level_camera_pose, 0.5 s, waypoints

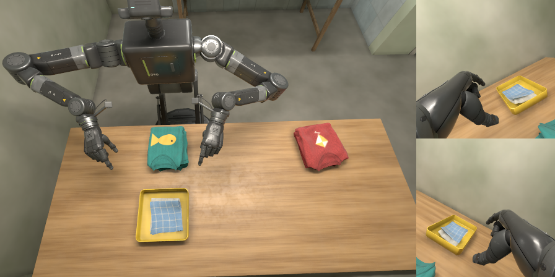R -380 824 300, 37 85 -38, 13 -45 -88, 56, tips 15 -1 124, 15 95 126, 7 43 75, -10 40 66, -22 39 59. L -33 823 316, -34 85 -41, 5 45 89, 55, tips 15 1 124, 15 -95 125, 6 -43 74, -10 -40 66, -21 -39 60. Base. Camera 1074, -1 91 42, 100 1 0
R405706325537585462513455412056t500500500i500500500m500500500r500500500l500500500 L492706329466585459505545589055t500500500i500500500m500500500r500500500l500500500 B500500500

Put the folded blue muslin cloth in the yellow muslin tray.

R402705329537584460513453413071t500489499i500511498m500500499r500500499l501500500 L495705334466584457505547588071t500511499i500489499
